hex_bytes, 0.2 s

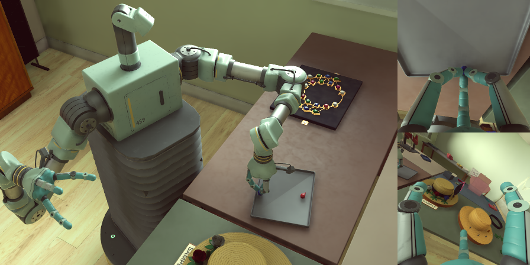R -388 929 764, 90 7 -44, -44 -5 -90, 142, tips 0 -82 147, 71 41 147, -71 41 147. L 142 1190 991, 0 100 0, 24 0 -97, 5, tips 0 10 146, 9 -5 147, -10 -6 147. Base. Camera 1222, -4 68 73, 100 6 0

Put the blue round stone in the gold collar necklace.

800800800800800800000800800800800800800800800800822816816800800800F73800800800800800800800800800800800800
